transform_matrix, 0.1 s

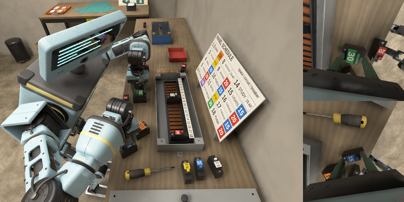R 391 -212 937, 0 1 -100, -76 -65 0, 54. L 376 139 938, 0 1 -100, -98 -18 0, 54. Base. Camera 564 -608 1565, -11 72 -68, 99 13 -2
right matrix: 0.647 -0.762 -0.001 0.391 -0.762 -0.647 0.006 -0.212 -0.005 -0.003 -1.000 0.937; gripper: 0.054
left matrix: 0.178 -0.984 -0.005 0.376 -0.984 -0.178 0.010 0.139 -0.010 0.003 -1.000 0.938; gripper: 0.054
base: 0.000 0.000 0.000

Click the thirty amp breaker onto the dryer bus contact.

right matrix: 0.647 -0.763 0.000 0.391 -0.763 -0.647 0.006 -0.212 -0.005 -0.004 -1.000 0.922
left matrix: 0.180 -0.984 -0.004 0.376 -0.984 -0.180 0.009 0.139 -0.009 0.003 -1.000 0.923
